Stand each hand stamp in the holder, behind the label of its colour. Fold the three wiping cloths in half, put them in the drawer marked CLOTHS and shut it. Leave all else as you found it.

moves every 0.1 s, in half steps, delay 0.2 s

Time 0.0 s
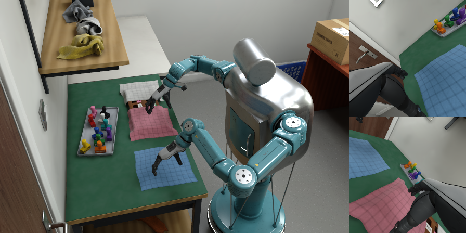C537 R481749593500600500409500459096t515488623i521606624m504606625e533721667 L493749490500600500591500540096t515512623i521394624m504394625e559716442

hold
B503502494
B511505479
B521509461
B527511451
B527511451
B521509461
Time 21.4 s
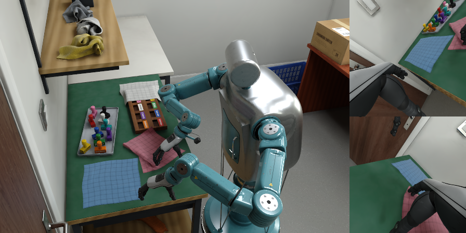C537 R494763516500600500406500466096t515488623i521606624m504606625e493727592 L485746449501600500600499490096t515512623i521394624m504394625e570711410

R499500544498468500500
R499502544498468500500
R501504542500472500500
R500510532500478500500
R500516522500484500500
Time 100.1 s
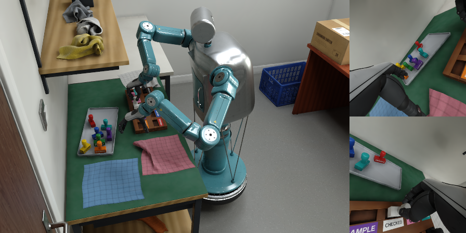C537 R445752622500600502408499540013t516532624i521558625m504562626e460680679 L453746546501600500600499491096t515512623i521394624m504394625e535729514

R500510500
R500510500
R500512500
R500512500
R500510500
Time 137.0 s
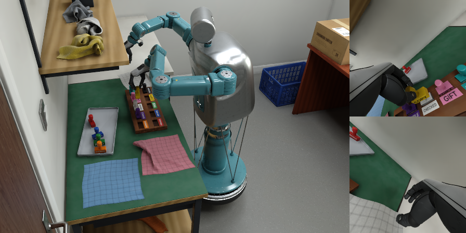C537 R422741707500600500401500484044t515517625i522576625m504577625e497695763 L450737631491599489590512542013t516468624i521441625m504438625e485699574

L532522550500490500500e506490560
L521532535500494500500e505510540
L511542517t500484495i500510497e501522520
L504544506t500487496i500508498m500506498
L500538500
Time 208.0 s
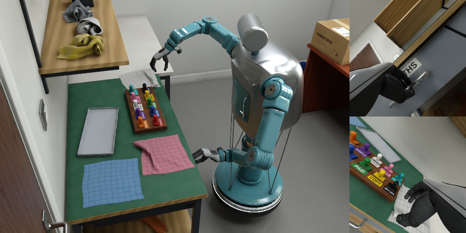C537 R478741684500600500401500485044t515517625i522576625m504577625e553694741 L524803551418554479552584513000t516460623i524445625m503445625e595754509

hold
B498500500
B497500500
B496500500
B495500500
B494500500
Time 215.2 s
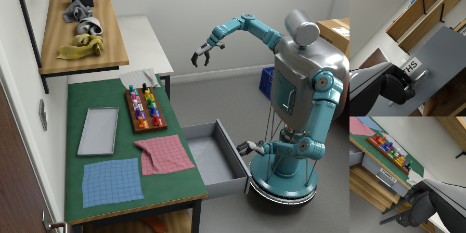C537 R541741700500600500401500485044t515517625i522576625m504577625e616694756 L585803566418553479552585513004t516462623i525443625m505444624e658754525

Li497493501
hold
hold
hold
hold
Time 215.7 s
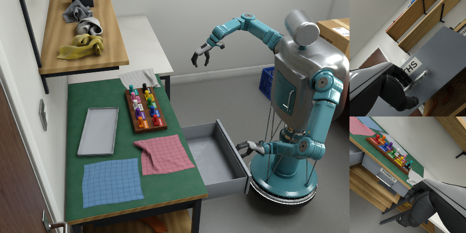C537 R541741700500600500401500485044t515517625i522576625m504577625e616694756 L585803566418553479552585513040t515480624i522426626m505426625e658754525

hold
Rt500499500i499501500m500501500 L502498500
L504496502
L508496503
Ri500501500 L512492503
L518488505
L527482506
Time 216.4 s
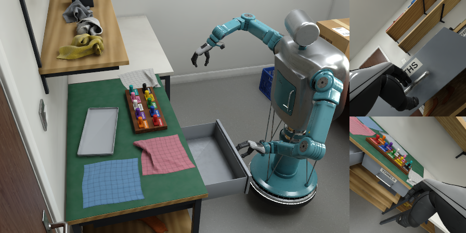C537 R541741700500600500401500485045t515517625i521577625m504577625e616694756 L586803566418554479552584513040t515481624i522426626m505426625e658754525

R500500496 L531476508500502498500t500503500i499497499m500497500
R501500490 L529472506501502492500
R503502482500498500500 L518468505501504486500
R502504472500496500500 L508464503503508480500
R501504464500496500500 L502460502502512474500e499452458
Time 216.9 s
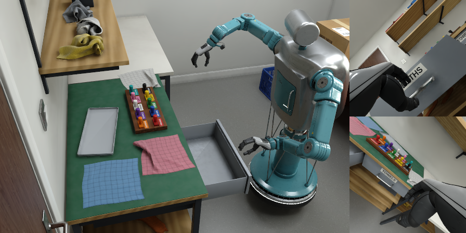C537 R541741698500600500401500485046t515517625i521577625m504577625e615694756 L593797568420557480556582513045t515483624i521424625m505423625e661752522

R503504460500496500500 L498458500504512472500
R503504460500496500500 L496458498504512470500
R503504460500496500500 L496458498504512468500
R503504458500496500500 L496458500504514468500
R505504458500494500500 L496458500504514470500
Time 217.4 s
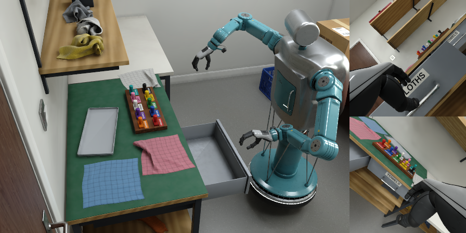C537 R542742689500600500402500481046t515517625i521577625m504577625e610692753 L594787568436576489575565509046t515484624i521423625m505423625e662741511

R503504458 L494458500504512470500
R503504458498496500500 L492456501504512470500
R502504450498494500500 L486452501504510468500e479442484
R500506440500494500500e463484465 L478446502502506468500e465442491
R497510428500494500500e454482453 L468440504502504470500e456444497
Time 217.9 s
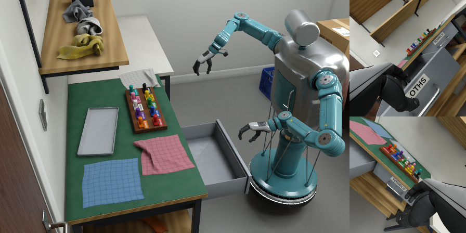C537 R543743677500600500403500477046t515517625i521577625m504577625e603690748 L593776569459591498591541501046t515484624i521423625m505423625e662726504

R496512420500492502500e450484445 L458434507502502470500e446442504
R496514414500490500500 L450434508500500470500
R494512412498492500500 L446436508500498472500
R490512413498492500500 L440446508500496476500
R486510417500492502500 L430462507501490484500
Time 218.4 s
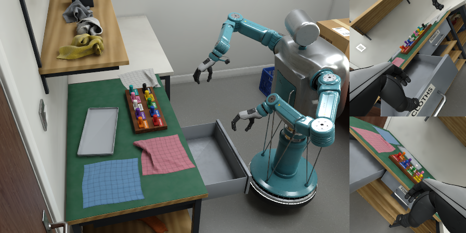C537 R542746657500600500405500470046t515517625i521577625m504577625e591686735 L583760570485599500599515499046t515484624i521423625m505423625e650711504

R482510419500494502500 L420478508501486490500
R478510421498494500500 L414490508502484494500e437488543
R476510424498494500500e473500430 L412494508500484496500e439490547
R477510428498494502500 L412496506500482498500e444494550
R479508435 L422498506500484498500
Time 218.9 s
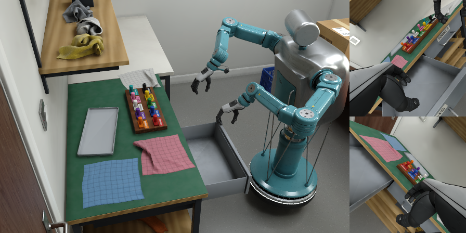C537 R538749635500600500407500464046t515517625i521577625m504577625e580687716 L564752572497600500600503509046t515484624i521423625m505423625e633705512

R484508451500496502500 L440498504500488498500
R490504467 L460500503500492500500
R495500482 L480500501
R499500492 L492500501500498502500
hold
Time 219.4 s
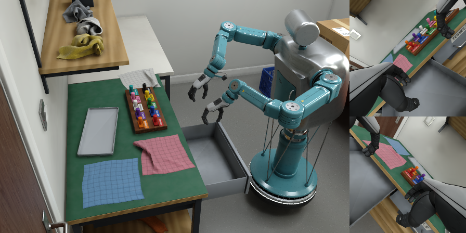C537 R534750621499600500408499461046t515517625i521577625m504577625e576687701 L548751574500600500598500520046t515484624i521423625m505423625e622704523

hold
hold
B502502500
B508508500
B516516500
B525525500
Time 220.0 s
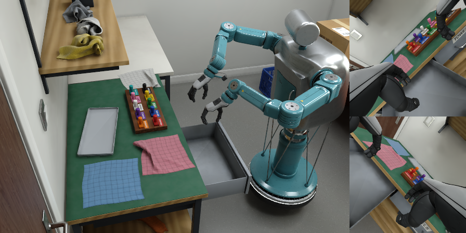C537 R533750620499600500408499461046t515517625i521577625m504577625e576688700 L547751573499600500598501521046t515484624i521423625m505423625e621704523

B533533500
B539539500
B543542500
B544544500
B543543500
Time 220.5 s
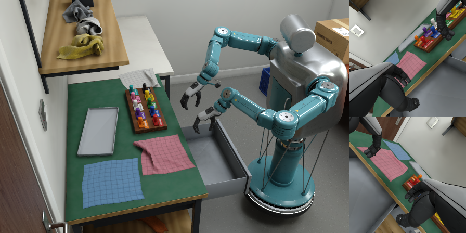C537 R521750600499600500408499461046t515517625i521577625m504577625e565688682 L535751553499600500598501521046t515484624i521423625m505423625e611704506

B540540500
B536535499
B529529499
B521522500
B513513500
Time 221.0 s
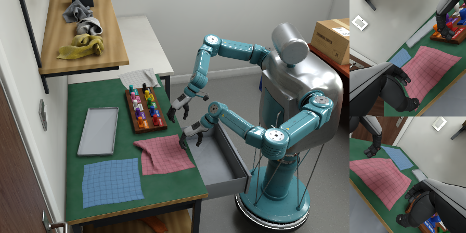C537 R505751573499600500408499461046t515517625i521577625m504577625e549688655 L518752526499600500598501521046t515484624i521423625m505423625e594704478

hold
hold
hold
hold
hold
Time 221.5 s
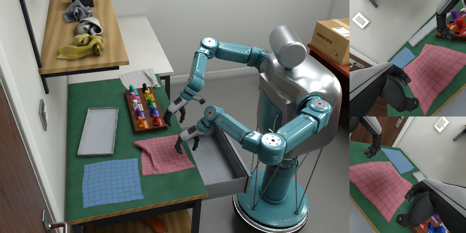C537 R501750568499600500408499461046t515517625i521577625m504577625e544688647 L515751521499600500598501521046t515484624i521423625m505423625e589704471

hold
hold
R498500500 L498500500
R494502498 L494502498
R485508493 L486508495
R471516486 L473514492
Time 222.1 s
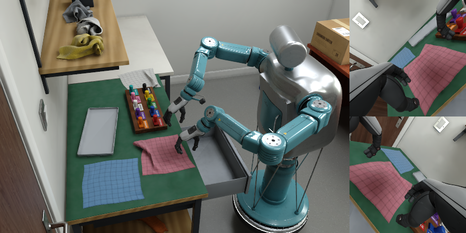C537 R501750568499600500408499461046t515517625i521577625m504577625e544688647 L515751520499600500598501521046t515484624i521423625m505423625e589704471

R452524479 L455522487
R440530474 L441528482500498500500
R434534471 L434532481
R434536471 L436534481500498502500
R442536476498500502500 L447536484
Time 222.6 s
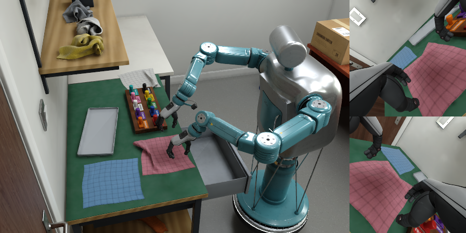C537 R490756563499600500408499461046t515517625i521577625m504577625e543692640 L504757517499600500598501522046t515484624i521423625m505423625e586706475

R455538481 L457536487
R469536488 L471536492
R481534493 L482534495e491510519
R490528497 L490526497
R494520498 L496518498
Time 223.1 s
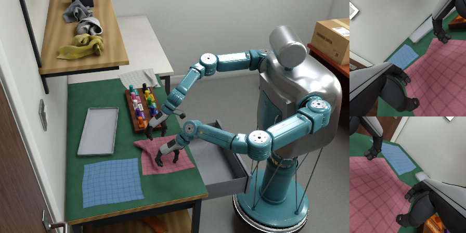C537 R478766558499600499408499461046t515517625i521577625m504577625e543701626 L492766514499600500598501522046t515484624i521423625m505423625e581711483

R498512498 L498512500
L498506500
hold
R500500500
hold
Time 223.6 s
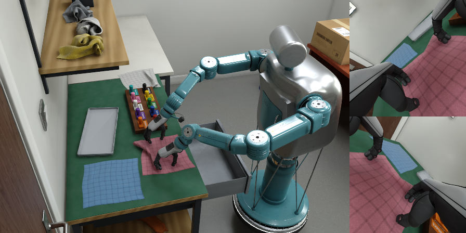C537 R477770558499600499408498461046t515517625i521577625m504577625e544704624 L491770514498600500598502522046t515484624i521423625m505423625e581713485

hold
R500504500 L502502500500498500500
R500508500 L502508500
R500510500 L500512500
R500512502 L500512500
R500512502 L500510500
R500512502 L500512500
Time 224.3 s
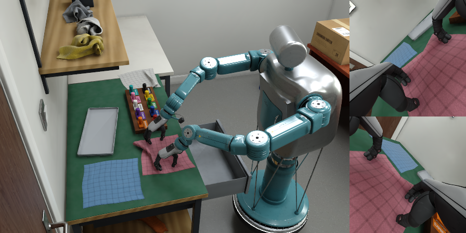C537 R477771557498600499408498461046t515517625i521577625m504577625e544705623 L491771514498600500597502523046t515484624i521423625m505423625e581713486

Lt501500501m499500500
Rt500499500 L500510500t501500501
R498510500
hold
R500508500
Rt500499500 L500510498
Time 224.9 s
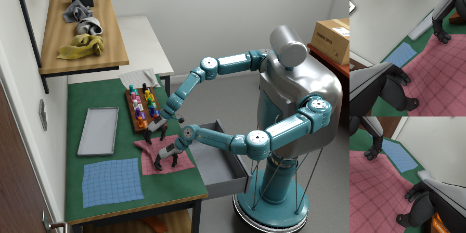C537 R477771558499600499408499461046t515517624i521577625m504577625e544706623 L491771514499600500597501523045t514483624i521423625m504423625e581714486

Lt502501500
hold
Rt501498501
Lt503501501
Lm501500500
hold
R498508502502500498500 L500510500500500498500
Rt501497500 L500510500500500496500
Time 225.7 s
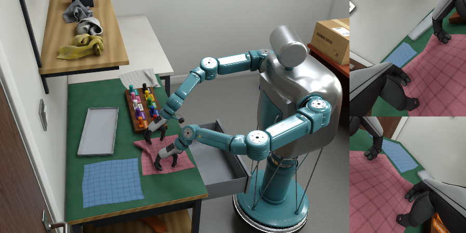C537 R477771557499600499408498461046t515517625i521577625m504577625e544706623 L491771514499600500597501523046t515483625i521423625m504423625e581714486

R500508500502498496500 L500508500500500496500
R500508500502498496500 L500508500500500496500
Lm499500501
R500508500502500498500t500501500 L500510500t501501500i500499501
R500510500
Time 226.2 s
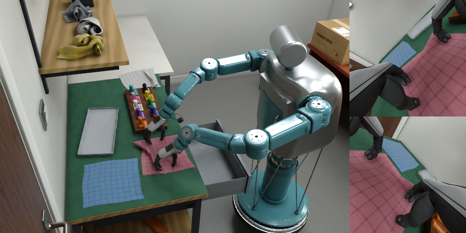C537 R477771558501600500408501460048t516515625i521577625m504577625e544706622 L491771514501600500597499523046t516484625i521423625m504423625e580713487

Li501499501
Rm501500501 Lt499500499
Rt499501500m501501501 Lt499499499i501498500m500499500
hold
Lt499500500
Lt499500500i501497500
hold
Lm500498501
R502510500500500500500i500501501 L502512500500500498500
Rm500502501 L502512500500500500500i502497501
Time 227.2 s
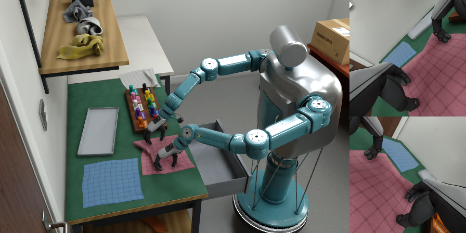C537 R477771558501600501408501461046t515516625i521577625m504577625e544706621 L491771514501600500597499523046t515484624i521423625m504423625e580713487

Ri501502501
R502512500
L500514500
Ri500502500 Li501498500
hold
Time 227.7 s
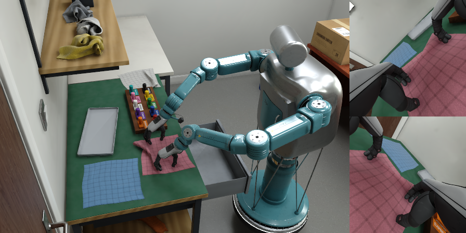C537 R477771558500600500408500461046t515517625i521577626m504577625e544706622 L491771514500600499597501523046t515484624i522423626m504423625e580714487

Li500497500
Rt500499500
hold
Lt500500501
Ri500502499
Rt500503500i500497500m500499500 Lt500496500i500502500m500501500
R500512500500500500500t501509499i500493499m500497499 L500514498500500498500t501487498i500509499m500504499
Rt501516497i500489499m500495499 Lt502474494i499517497m500509498
Rt502521496i500487498m500493499 L500512500t504462487i499526493m500514496
Rt502521496i500490498m500494499 Lt504467486i499526492m501514496
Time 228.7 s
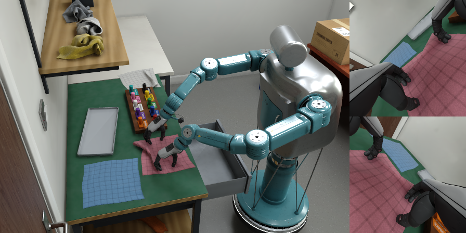C537 R477771558500600500408500461044t515517625i521576625m504577625e544706622 L491771514500600500597500523044t515482625i521423625m504423625e580713487

Rt502519496i500492498m500494499 L502510498t498517505i500493502m500497502
Rt501510497i500494498m500493499 L502508498t498519507i500491504m500494504
Rt500505499i500495499 L502510498t498524507i501489504m500494503
Rt499498501i500499500m500496500 L500514498i501489503m500496502
R500510500t499495503i500502502m500498501 Lt499514502i501489502m500496502
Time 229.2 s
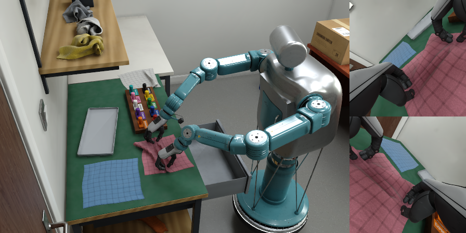C537 R477772558499600500408499461010t517540620i521561623m504569623e544706622 L491772514500600500597500523014t516465622i521438623m504434623e580714487

R502512500t499493503i500503502 Lt499514502i501489502
Rt499494502 L502514498t499514502i501489502m499496502
Ri500503501 Lt499513502i500491502
Rt499494502m500499501
Ri500504501 Lt500499500i499500500m500501500
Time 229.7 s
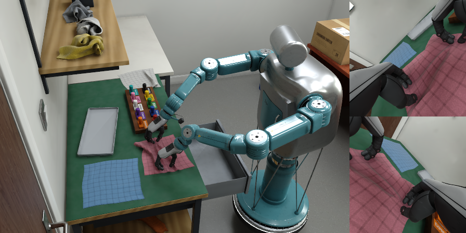C537 R477772558499600500408499461011t516537622i521560624m504566624e544706622 L491771514500600500597500523028t515474624i521432625m504432625e580714487

Rt499492502i500505501m500500501 Lt500489498i500507499m500503499
Rt499491502i500506501m500501501 L502514496t501482496i500511497m501506498
Rt499490502m500502501 Lt501480495i500513497
Rt499489502i500506501 Lt501488497m500504499
Rt499487503i500506502 Lt499512503i500498501m500497502
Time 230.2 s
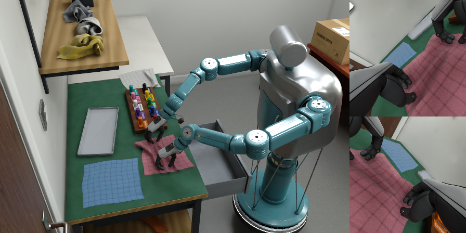C537 R476772558499600500408499461014t516535622i521563624m504565624e544706622 L491771514500600500597501523016t516465622i521433625m504435624e580714487

R498502500500500500500t499486503i500506502m500503502 L498502500500500500500m500496502
Rt499485503i501506502 Li500494501m500496501
Rt500488502 Li500494501m500496501
Ri500499500m500500499 Lt500504501
Rm500499499 Li500497501
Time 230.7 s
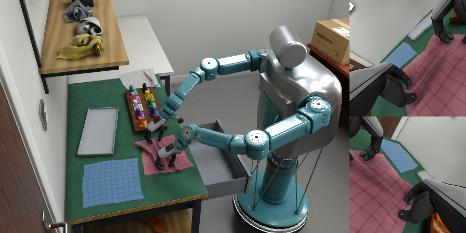C537 R476771557498600499408498461027t515526625i521569626m504568626e544706622 L491771514499600500597501523022t515471624i521434625m504434625e580714487

Rt499494500 Lt500504501
Ri500499499 Lt500504500m500498500
R502504500t499495500 L500502498
R502502500t500496500 L500500498
R502492500t500497500 L500490500i500499500m500501500
R500480500t500496500i500503500m500503500 L500478500i500497500m500499500
R500474500t500495499i500508500m500508500 L500474500t500506500i500493500m500494500
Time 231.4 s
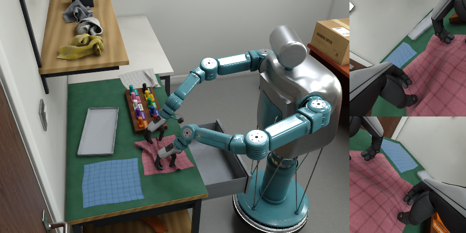C537 R476771557499600500408499461031t515522625i521567625m504567625e544706622 L491771514499600500597501523029t515475624i521432626m504431625e580714487

R500480500500498500500t500492499i500513500m500514500 L502480500500498500500t500511500i500489500m500488500
R498488500t500488500i500516500m500517500 L502490500t500516500i500486500m500484500
R498496500500498500500t500485500i500517500m500518500 L502496500500498500500t500518500i500484499m500483500
R500500498500498500500t500483500i500518500m500517500 L504498500500498500500t500518500i500483500m500482500
R500500498500496500500t501486500i500514500m500514500 L504500500500496500500t500516500i500485500m500485500
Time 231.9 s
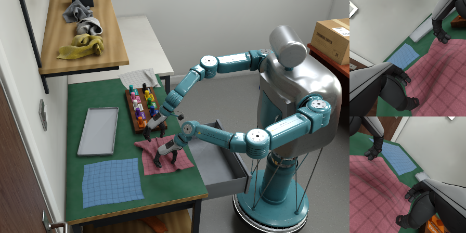C537 R476766557499600500408499460053t515512624i521580625m504581625e544703624 L491766514499600500597501524050t515485624i521420626m504420625e580711486

L502500500
R498500500500498500500i500503500 L502500502500498500500
R498502500500498500500t500499500 L504500502500498500500
R498500498500496500500 L504500500500496500500
R498500498500496500500 L504500500500496500500
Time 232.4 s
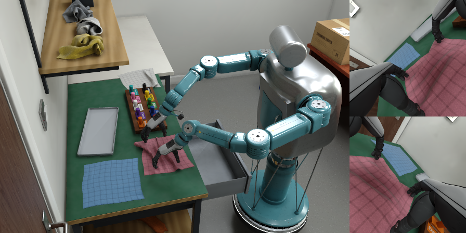C537 R476766557499600500409499458092t515494624i521600625m504600625e544703623 L492766514499600500597501526092t515507624i521400626m504400625e580711485

hold
R500500500500498500500 L502500500500498500500
R500500498500496500500 L504500500500496500500
L504500502500496500500
R498500498500496500500 L504500502
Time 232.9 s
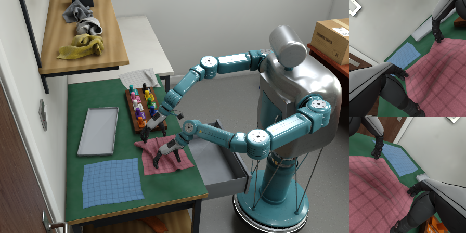C537 R476766557499600500410499455092t515493624i521600625m504600625e544703623 L493766514499600500596501528092t515507624i521400626m504400625e581711485

L504500502500498500500
R498500500500498500500 L504500500500496500500
R500500500500496500500 L502500500500496500500
L502500500
R500500498500498500500 L504500500500498500500
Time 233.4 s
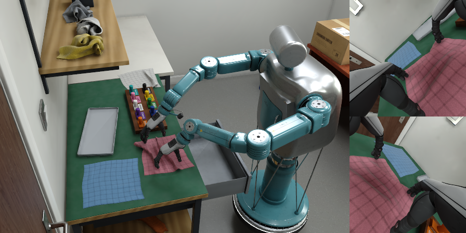C537 R475766557499600500412499453092t515493624i521600625m504600625e544704623 L494765514499600499595501531092t515507624i521400626m504400625e581711485

R498500498500498500500 L504500500500496500500
R498504498 L502504500
R500512500500498500500 L502512502
R500518500 L502518500
R500522500 L500522500
